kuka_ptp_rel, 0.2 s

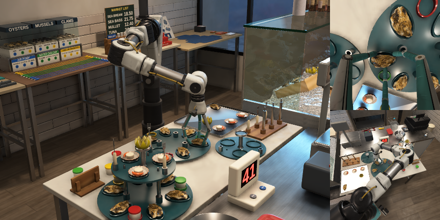R joints 99 93 -119 95 -93 70 34, 361 -549 35, 0 0 -100, -85 53 0, 57, tips 0 -34 200, 29 17 199, -31 19 200. Torso joints 479. Base. Camera 602 -2171 820, -22 91 -36, 97 23 -2

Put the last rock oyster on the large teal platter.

GRIP(58.2)
